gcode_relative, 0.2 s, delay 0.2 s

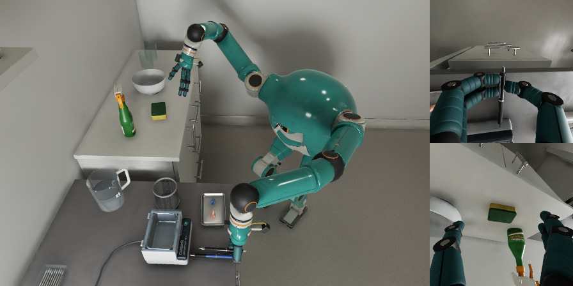R 455 -422 928, 44 -12 -89, 26 96 0, 126, tips 0 -75 146, 12 74 147, -12 74 147. L 753 241 772, 13 5 -99, 71 69 13, 4, tips 0 12 128, 12 -9 130, -12 -9 130. Camera 1052 478 1570, -49 -54 -68, -73 68 0

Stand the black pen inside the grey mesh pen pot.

T1 G91 G1 X0.1 Y0.1 Z0.0
T2 G91 G1 X-5.0 Y-18.2 Z34.3 A3.5 B-3.8 C-12.6 S0.0
